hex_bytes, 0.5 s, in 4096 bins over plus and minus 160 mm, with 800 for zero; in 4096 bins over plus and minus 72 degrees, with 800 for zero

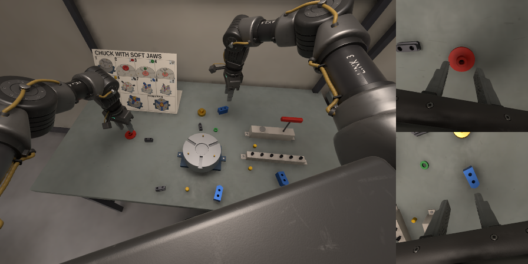R 144 537 581, 0 100 0, -10 0 100, 42. L -343 631 454, 0 100 0, -96 0 29, 42. Base. Head -17 56. Camera 1510, 0 82 57, 100 0 0

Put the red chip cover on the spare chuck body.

8008008008008008009E67EB7FB98D7F17FD9BF9D5800800800800800
